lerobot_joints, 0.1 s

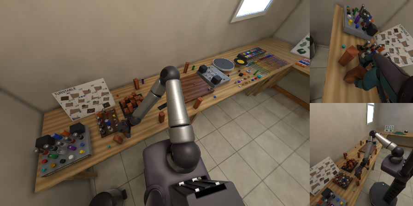R joints 5 70 43 117 21 -21 -86, 358 305 109, 0 0 -100, 33 94 0, 42, tips 15 17 124, 24 74 125, 6 75 125, -10 40 66, -22 39 59. Torso joints 850. Base. Camera 13 138 925, 56 -13 -82, -23 -97 0
{"j1.pos": 4.7, "j2.pos": 70.0, "j3.pos": 43.4, "j4.pos": 117.0, "j5.pos": 21.3, "j6.pos": -20.5, "j7.pos": -85.6, "grip.pos": 44, "thumb_x.pos": 15.3, "thumb_y.pos": 17.1, "thumb_z.pos": 124.4, "index_x.pos": 23.9, "index_y.pos": 74.0, "index_z.pos": 125.4, "middle_x.pos": 6.4, "middle_y.pos": 74.5, "middle_z.pos": 125.4, "ring_x.pos": -9.9, "ring_y.pos": 39.9, "ring_z.pos": 65.8, "little_x.pos": -21.8, "little_y.pos": 39.5, "little_z.pos": 59.4, "t1.pos": 849.6, "forward.pos": 0.0, "left.pos": 0.0, "turn_left.pos": 0.0}

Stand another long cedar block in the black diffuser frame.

{"j1.pos": 4.7, "j2.pos": 70.1, "j3.pos": 43.4, "j4.pos": 117.0, "j5.pos": 21.2, "j6.pos": -20.6, "j7.pos": -85.6, "grip.pos": 36, "thumb_x.pos": 15.3, "thumb_y.pos": 21.1, "thumb_z.pos": 124.4, "index_x.pos": 23.9, "index_y.pos": 69.0, "index_z.pos": 125.4, "middle_x.pos": 6.4, "middle_y.pos": 69.5, "middle_z.pos": 125.4, "ring_x.pos": -9.9, "ring_y.pos": 39.8, "ring_z.pos": 65.8, "little_x.pos": -21.6, "little_y.pos": 39.5, "little_z.pos": 59.5, "t1.pos": 849.7, "forward.pos": -0.1, "left.pos": 0.1, "turn_left.pos": 0.0}
